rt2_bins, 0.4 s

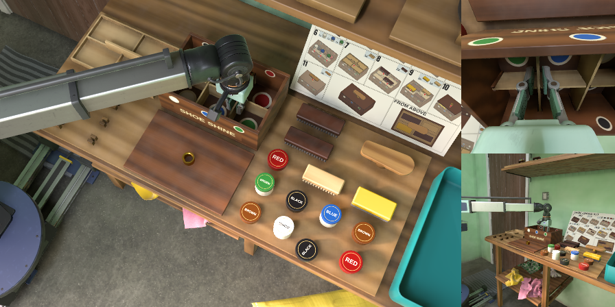R 705 595 66, 0 1 -100, -100 -1 0, 14. Base. Camera 986 93 1236, -19 31 -93, 88 47 -2

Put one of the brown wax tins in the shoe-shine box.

0 130 126 181 128 128 127 218 128 128 128
